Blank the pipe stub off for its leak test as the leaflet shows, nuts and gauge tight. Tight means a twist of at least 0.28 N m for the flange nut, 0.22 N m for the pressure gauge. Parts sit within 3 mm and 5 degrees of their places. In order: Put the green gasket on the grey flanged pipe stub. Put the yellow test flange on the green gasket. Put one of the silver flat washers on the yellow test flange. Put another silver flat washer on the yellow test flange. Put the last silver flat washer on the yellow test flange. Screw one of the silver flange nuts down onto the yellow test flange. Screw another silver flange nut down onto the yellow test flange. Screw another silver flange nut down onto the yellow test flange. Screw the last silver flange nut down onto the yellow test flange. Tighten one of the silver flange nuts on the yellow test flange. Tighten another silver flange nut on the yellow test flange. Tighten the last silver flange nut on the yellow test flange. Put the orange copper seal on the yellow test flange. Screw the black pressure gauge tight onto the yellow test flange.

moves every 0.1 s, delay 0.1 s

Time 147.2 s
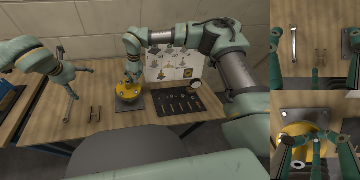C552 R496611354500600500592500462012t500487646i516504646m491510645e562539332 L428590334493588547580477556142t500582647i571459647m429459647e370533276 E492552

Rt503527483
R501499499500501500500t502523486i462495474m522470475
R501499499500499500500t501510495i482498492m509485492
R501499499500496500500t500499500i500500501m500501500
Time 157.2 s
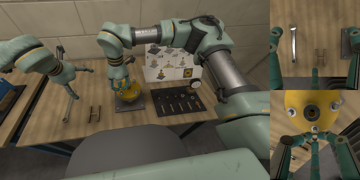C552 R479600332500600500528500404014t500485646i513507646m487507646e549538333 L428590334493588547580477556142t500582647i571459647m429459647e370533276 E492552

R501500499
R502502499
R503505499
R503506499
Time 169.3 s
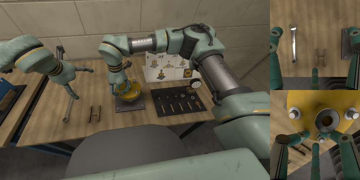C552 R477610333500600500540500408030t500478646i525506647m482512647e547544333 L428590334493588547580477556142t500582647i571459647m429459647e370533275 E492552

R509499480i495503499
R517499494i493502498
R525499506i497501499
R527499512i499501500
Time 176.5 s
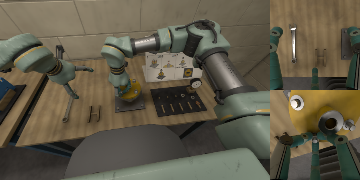C552 R480610332500600500567500425013t500485645i513506646m488508646e549541333 L428589334493588547580477556142t500582647i571459647m429459647e370533276 E492552

R500499498500512500500
R500499498500510500500
R500499498500508500500
R500499499500507500500i467486474m528479475
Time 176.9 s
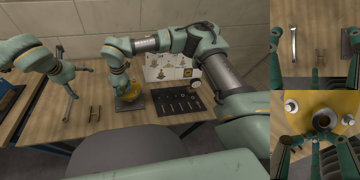C552 R480610332500600500556500417013t500485645i514505646m489509645e549542333 L428589334493588547580477556142t500582647i571459647m429459647e370533275 E492552

R500499499500507501500
R501499499500507501500
R501499499500507501500
R500499499500506500500
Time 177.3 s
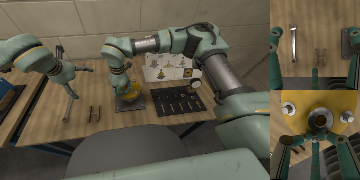C552 R480610332500600500549500413013t500485645i514505646m489509646e549543333 L428589334493588547580477556142t500582647i571459647m429459647e370533276 E492552

R500499499500506500500i466486473m527478475
hold
R500499499500503500500
R500499499500503500500i465487474
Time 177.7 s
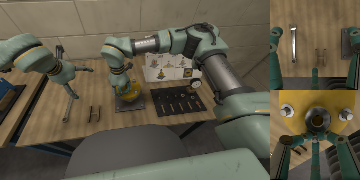C552 R479610332500600500545500410013t500485645i514505646m489508646e549543333 L428589334493588547580477556142t500582647i571459647m429459647e369533276 E492552

hold
R500499499500503501500
hold
R500499499500502500500
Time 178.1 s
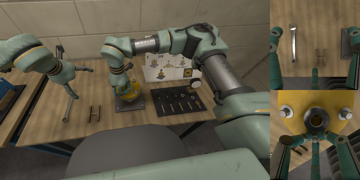C552 R479610332500600500542500409013t500485645i514506646m489508646e549543333 L428589334493588547580477556142t500582647i571459647m429459647e370533276 E492552

R500499499500502500500
R500499499500503500500
Ri465488473m527477475
R500499499500503500500
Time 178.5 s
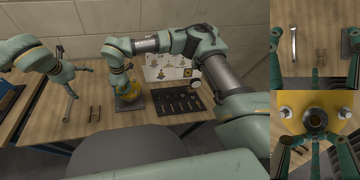C552 R480610332500600500540500408013t500485645i513506646m489508646e549543333 L428589334493588547580477556142t500582647i571459647m429459647e370533276 E492552

R500499499500503500500
R500499499500505500500
R500498499500506501500
R500498499500507501500
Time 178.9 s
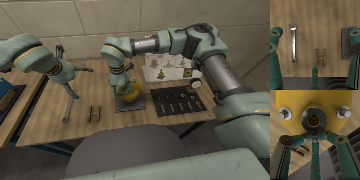C552 R480610332500600500535500406013t500485645i513506646m488508646e549544333 L428589334493588547580477556142t500582647i571459647m429459647e370533276 E492552

R500499499501506501500
R500499499501505500500
hold
R500499499500503500500t501524484m526476475
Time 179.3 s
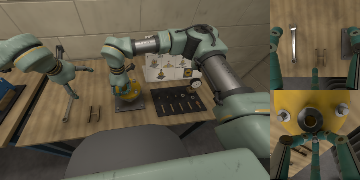C552 R479610332500600500530500405013t500485645i513506646m489508646e549544333 L428589334493588547580477556142t500582647i571459647m429459647e369533276 E492552

hold
R500498499500503500500
R500498499500503500500t501524485i464489473
hold
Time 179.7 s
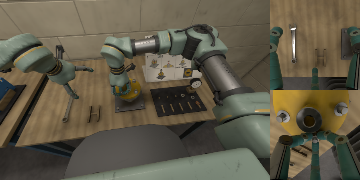C552 R480610332500600500527500404013t500485645i513506646m488508646e549544333 L428589334493588547580477556142t500582647i571459647m429459647e369533275 E492552

R500498499500503501500
hold
R500499499500503501500
hold
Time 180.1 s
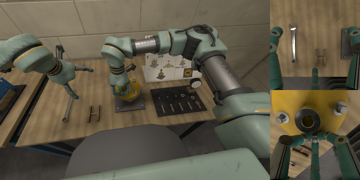C552 R480610332500600500524500403013t500485645i513507646m488507646e549545333 L428589334493588547580477556142t500582647i571459647m429459647e369533275 E492552

R500498499501503500500
R500498499501505500500
R500498499500506500500
R500498499500507500500
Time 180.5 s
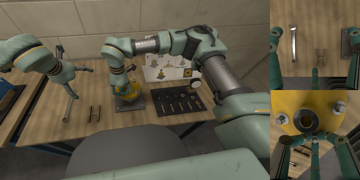C552 R480610332500600500520500402013t500485645i513507646m488507646e550545333 L428589334493588547580477556142t500582647i571459647m429459647e370533275 E492552

R500498499500507500500
R500498499500507500500
R500498499500506500500
R500498499500505501500
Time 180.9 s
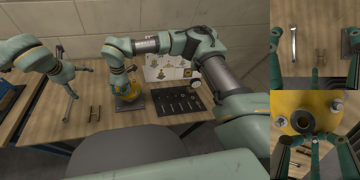C552 R480610332500600500512500401013t500485645i513507646m488507646e549545333 L428589334493588547580477556142t500582647i571459647m429459647e370533275 E492552

R500499499501504501500
R500499499501503501500t501524485i465488473
R500498499500503500500t501524485
R500498499500503500500t501524485
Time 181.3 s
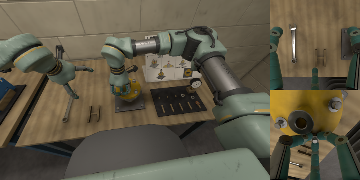C552 R480610332500600500509500400013t500485645i513507646m488507646e550545333 L428589334493588547580477556142t500582647i571459647m429459647e369533276 E492552

R500499499500503500500t501524485
Rt501524485
R500498499500503500500t501524485
Rt501524485
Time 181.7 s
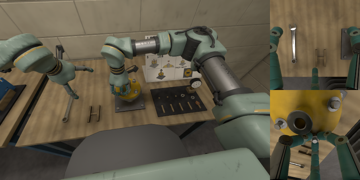C552 R480610332500600500506500400013t500485645i512507646m488507646e550546333 L428589334493588547580477556142t500582647i571459647m429459647e369533276 E492552

R500499499500503500500t501524485
R500499499501503500500t501524485
R500498499501504500500t501524485
R500498499501505500500t501524485
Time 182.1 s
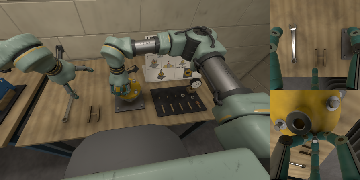C552 R480610332500600500503500400013t500485645i513507646m488507646e549546333 L428589334493588547580477556142t500582647i571459647m429459647e369533276 E492552

R500499499500506501500t501524485
R500499499500507501500t501524485
R500499499500507500500t501524485
R500498499500507500500t501524485
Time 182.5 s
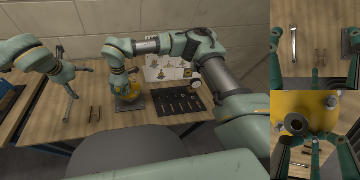C552 R479610332500600500496500400013t500485645i513506646m488508646e550546334 L428589334493588547580477556142t500582647i571459647m429459647e369533276 E492552

R500498499500506500500t501524485m526476475
R500499499500505500500t501524485
R500498499501504500500t501524485
R501499499500499500500t502524485i464489473m526475475
